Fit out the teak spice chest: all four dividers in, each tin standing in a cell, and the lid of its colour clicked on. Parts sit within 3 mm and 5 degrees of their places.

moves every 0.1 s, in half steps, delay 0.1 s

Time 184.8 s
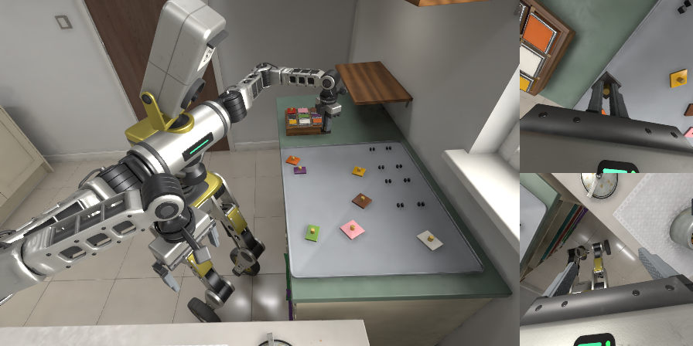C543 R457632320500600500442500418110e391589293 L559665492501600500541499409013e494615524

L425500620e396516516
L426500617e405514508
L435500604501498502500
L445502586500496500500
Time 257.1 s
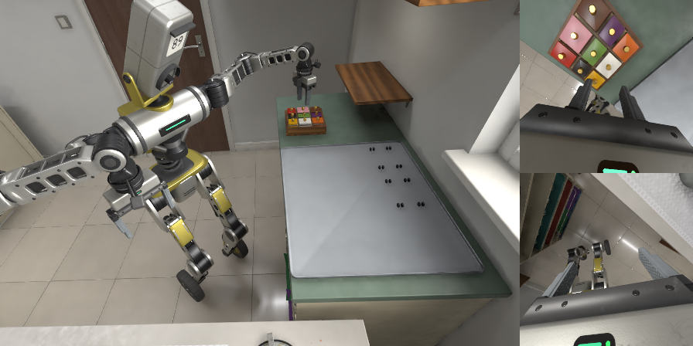C543 R422632352500600500432500427110e353589335 L541650525500600500547500412050e478614554

done
